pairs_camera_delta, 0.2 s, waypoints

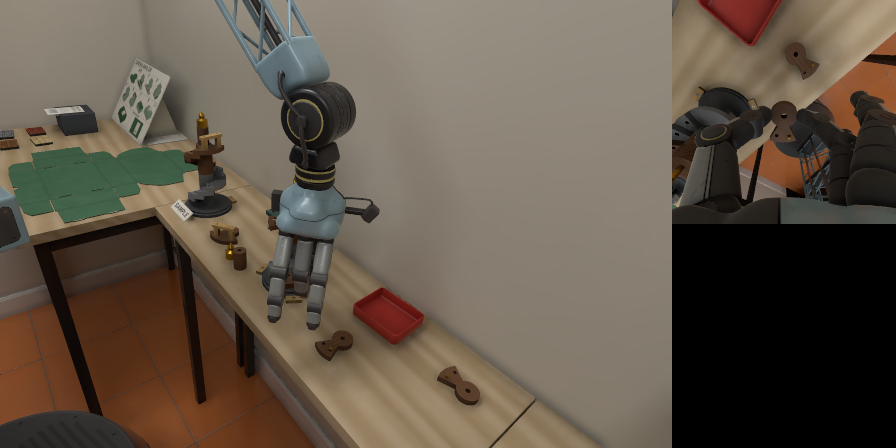R -48 91 701, -9 87 48, -16 47 -87, 32, tips 0 -28 176, 30 95 176, 0 27 178, -30 95 176. Camera 550, 9 -86 -50

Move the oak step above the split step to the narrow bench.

position x=-3 y=+41 z=+22 rotation rx=-0.4 ry=+7.7 rz=+4.3 grip=-14 thumb thumb_x=+0 thumb_y=+7 thumb_z=-2 index index_x=+0 index_y=+0 index_z=+0 middle middle_x=+0 middle_y=-12 middle_z=-4 ring ring_x=+0 ring_y=+0 ring_z=+0
